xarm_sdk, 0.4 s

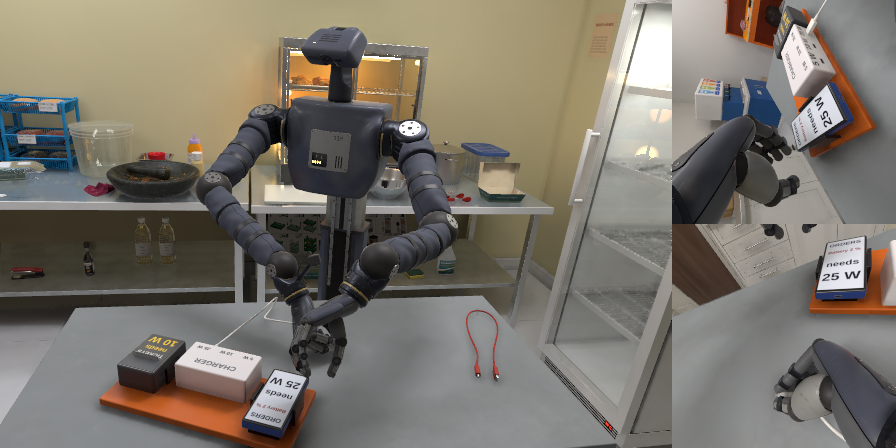R 539 191 29, -32 72 -61, 93 12 -34, 0, tips 9 31 126, 17 48 124, 6 44 68, -10 42 60, -22 40 55. L 759 219 127, 54 20 -82, -35 94 0, 28, tips 15 -25 124, 21 -68 125, 4 -68 125, -12 -69 122, -28 -71 109. Base. Camera 1413 431 666, -89 -27 -35, -31 95 6
right.set_servo_cartesian([539.2, 191.0, 29.0, -150.7, -45.3, 75.6])
right.set_gripper_position(0)
right.move_thumb(8.8, 31.4, 125.6)
right.move_index(17.2, 48.0, 124.5)
right.move_middle(6.0, 43.6, 67.6)
right.move_ring(-9.9, 41.9, 60.4)
right.move_little(-21.6, 40.3, 54.6)
left.set_servo_cartesian([758.5, 218.5, 127.1, 179.8, 35.0, -159.7])
left.set_gripper_position(246)
left.move_thumb(15.0, -25.4, 124.2)
left.move_index(21.1, -68.0, 125.5)
left.move_middle(4.1, -68.3, 125.5)
left.move_ring(-12.5, -68.7, 121.7)
left.move_little(-27.6, -70.7, 109.4)
base.move(0.0, 0.0, 0.0)

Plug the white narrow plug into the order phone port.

right.set_servo_cartesian([536.8, 192.4, 17.6, -152.5, -45.1, 77.8])
right.move_thumb(15.2, 43.8, 123.1)
right.move_index(18.0, 43.0, 122.2)
right.move_middle(6.0, 43.6, 67.7)
right.move_ring(-10.0, 41.9, 60.5)
right.move_little(-20.8, 40.2, 53.8)
left.move_thumb(15.2, -25.9, 124.9)
left.move_index(21.1, -67.8, 125.4)
left.move_middle(4.1, -68.6, 125.4)
left.move_ring(-12.4, -69.0, 121.7)
left.move_little(-27.6, -71.1, 109.4)
